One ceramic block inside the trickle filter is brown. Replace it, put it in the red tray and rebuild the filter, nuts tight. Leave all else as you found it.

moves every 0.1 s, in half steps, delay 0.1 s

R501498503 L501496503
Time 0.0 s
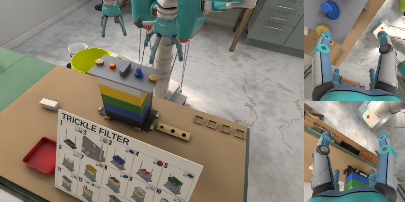C549 R458617465499600501584501445126t500427623i572500623m500572623r428500623e408573516 L515595390501600501416500555126t500573623i573500623m500427623r427500623e580553419

R501492503 L501492503
R501480503e501500498 L501480503e499498496
R499464502e501494496 L501462503e498490493
R502452501e503482497 L502450501e498480495
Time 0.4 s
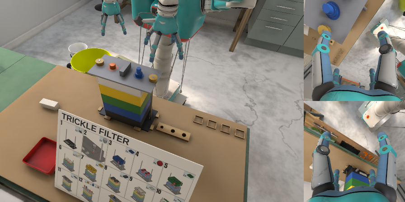C549 R458614465499600501584501445126t500427623i572500623m500572623r428500623e408573516 L515592390501600501416500555126t500573623i573500623m500427623r427500623e580553419

R501446503e506474496 L501446503e497474497
R501446503e505470498 L501446503e496470499
R499454502e503470499 L502454501e498468499
R502458501e503470499 L502458501e498468499
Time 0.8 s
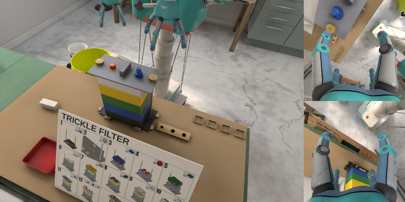C549 R458602465499600501584501445126t500427623i572500623m500572623r428500623e409566515 L515580390501600501416500555126t500573623i573500623m500427623r427500623e579545418

R502458501e503470499 L501458503e498468499
R502456501e503470499 L499456502e498470499
R499456502e503472499 L500458500e497472497
R499464502e503476499 L502464501e499472496
